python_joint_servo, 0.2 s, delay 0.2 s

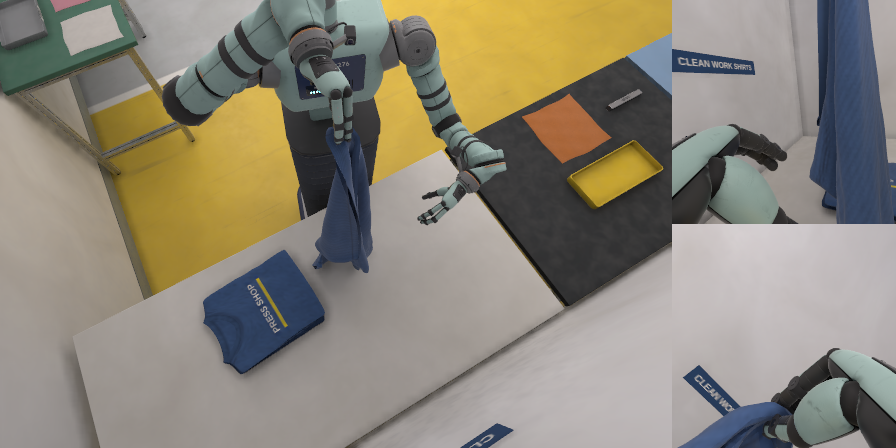R joints 114 44 -44 91 89 -113 90, 479 -40 1602, 62 5 -78, 77 16 62, 0, tips 10 31 105, 18 39 105, 3 39 105. L joints 18 25 11 108 111 -95 29, 440 191 1151, -8 -74 -67, -85 41 -34, 75, tips 12 5 105, 18 -83 105, 3 -83 105. Torso joints 402. Base. Camera 792 -96 2051, -36 4 -93, 18 98 -3
right.servo_j([1.998, 0.773, -0.775, 1.595, 1.557, -1.980, 1.563])
right.gripper.move(0.000)
right.move_thumb(0.010, 0.031, 0.105)
right.move_index(0.018, 0.039, 0.105)
right.move_middle(0.003, 0.039, 0.105)
left.servo_j([0.312, 0.436, 0.199, 1.890, 1.929, -1.663, 0.513])
left.gripper.move(0.075)
left.move_thumb(0.012, 0.005, 0.105)
left.move_index(0.018, -0.083, 0.105)
left.move_middle(0.003, -0.083, 0.105)
torso.move(0.402)
base.move(0.000, 0.000, 0.000)

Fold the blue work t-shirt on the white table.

right.servo_j([1.961, 0.798, -0.704, 1.615, 1.578, -1.897, 1.443])
right.move_thumb(0.017, 0.065, 0.088)
right.move_index(0.014, 0.019, 0.092)
right.move_middle(0.005, 0.029, 0.099)
left.servo_j([0.285, 0.391, 0.220, 1.863, 1.937, -1.647, 0.537])
left.gripper.move(0.076)
left.move_thumb(0.012, 0.005, 0.104)
left.move_index(0.017, -0.084, 0.105)
left.move_middle(0.004, -0.084, 0.105)
torso.move(0.401)
